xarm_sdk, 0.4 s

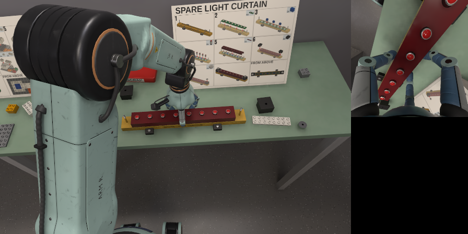R 408 -184 40, 0 0 -100, 100 0 0, 60, tips 0 -39 147, 32 20 147, -32 20 146. Base. Camera -29 -196 722, 53 5 -85, -3 -100 -7
arm.set_servo_cartesian([408.2, -183.7, 40.0, -179.7, 0.2, 90.1])
arm.set_gripper_position(360)
arm.move_thumb(0.0, -39.2, 147.0)
arm.move_index(32.0, 19.6, 146.6)
arm.move_middle(-32.2, 19.6, 146.5)
base.move(0.0, 0.0, 0.0)

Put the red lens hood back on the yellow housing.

arm.set_servo_cartesian([407.9, -183.6, 40.3, -179.8, 0.3, 90.1])
arm.set_gripper_position(454)
arm.move_thumb(0.0, -49.4, 147.3)
arm.move_index(41.0, 24.6, 146.8)
arm.move_middle(-41.3, 24.6, 146.7)
base.move(0.0, 0.1, 0.0)
